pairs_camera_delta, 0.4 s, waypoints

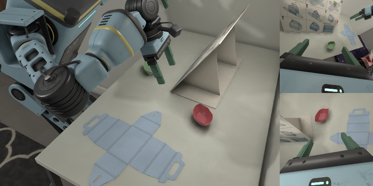R 84 -71 750, 38 77 51, -40 63 -66, 93. L 75 -405 1085, 35 91 -24, -81 16 -57, 110. Base. Camera 1443, 0 -77 -64

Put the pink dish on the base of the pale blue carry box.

R: position x=+57 y=+41 z=+16 rotation rx=+4.8 ry=+15.4 rz=+20.5 | L: position x=+0 y=+0 z=+0 | base forward=+0 left=+0 turn_left=+0.0
